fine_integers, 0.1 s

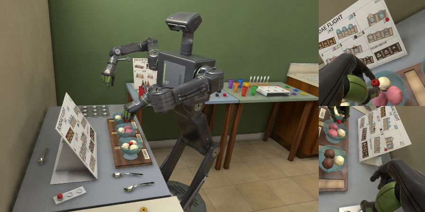R 239 -423 235, 0 0 -100, 81 58 0, 29, tips 15 16 125, 15 77 126, 6 43 74, -10 40 66, -22 39 59. L 313 -107 142, 13 -18 -97, -95 26 -17, 6, tips 15 -33 125, 15 -64 125, 7 -44 69, -10 -41 62, -21 -40 56. Base. Camera 989 891 722, -62 -69 -38, -76 64 8
23928,-42305,23528,14328,27906,-6,2896,1508,1639,12451,1518,7728,12579,579,4343,7432,-969,4008,6613,-2156,3906,5923,31329,-10703,14177,18750,-24855,3532,579,1540,-3302,12474,1534,-6364,12517,670,-4397,6936,-971,-4091,6206,-2149,-3998,5618,0,0,0

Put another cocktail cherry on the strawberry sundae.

23923,-42344,23511,14338,27914,-1,2876,1496,1656,12450,1519,7798,12570,572,4364,7374,-970,4012,6627,-2139,3906,5926,31382,-10794,13592,18735,-24861,3515,0,1538,-3707,12382,1623,-5991,12438,659,-4388,7007,-979,-4056,6230,-2123,-3945,5642,-2,0,1
